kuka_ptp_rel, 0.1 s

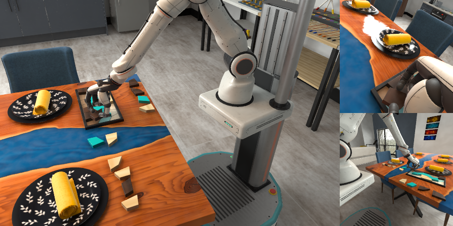R joints 27 28 114 -86 17 121, 613 -309 49, 23 11 -97, 33 -94 -3, 21, tips 24 37 155, 24 95 157, 9 64 89, -14 60 80, -31 60 72. Torso joints 504. Base. Camera 897 762 798, -44 -69 -57, -84 54 0

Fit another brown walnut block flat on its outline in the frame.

PTP_REL {A1 -2.12, A2 1.93, A3 -2.77, A4 2.73, A5 6.57, A6 1.00}
GRIP(6.2)
